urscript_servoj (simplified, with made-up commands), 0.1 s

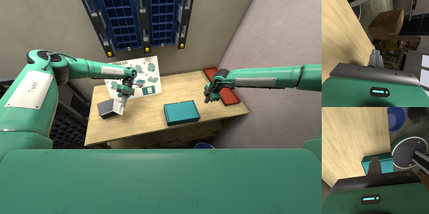R joints 96 51 -124 104 -95 60 -46, 550 -310 162, 1 0 -100, -99 -16 -1, 0. L joints 87 23 -126 70 -53 106 -82, 510 239 178, -81 21 -55, -43 41 80, 0. Torso joints 780. Base. Head 0 57. Camera 127 -1 757, 54 0 -84, 0 -100 0
right: servoj([1.6741, 0.8967, -2.1654, 1.8184, -1.6507, 1.0518, -0.8023])
right: rq_move(255)
left: servoj([1.5152, 0.4060, -2.1946, 1.2204, -0.9300, 1.8427, -1.4362])
left: rq_move(255)
set_torso([0.780])
set_base([0.000, 0.000, 0.0000])
set_head([-0.0026, 0.9995])

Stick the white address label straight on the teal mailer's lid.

right: rq_move(254)
left: servoj([1.5023, 0.4466, -2.1310, 1.2363, -0.7982, 1.7087, -1.2033])
set_base([0.000, 0.000, 0.0002])
